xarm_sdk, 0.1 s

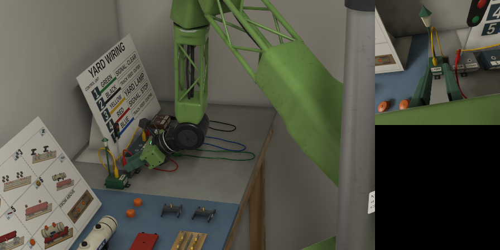R 910 166 65, 58 60 -55, 76 -64 11, 25. Base. Camera -586 689 945, 81 -39 -44, -46 -88 -7
arm.set_servo_cartesian([910.3, 166.2, 65.1, 169.0, -55.7, 59.2])
arm.set_gripper_position(208)
base.move(0.0, 0.0, 0.0)

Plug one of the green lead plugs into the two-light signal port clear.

arm.set_servo_cartesian([915.1, 138.4, 78.3, 147.7, -47.2, 88.6])
base.move(0.1, 0.0, 0.0)
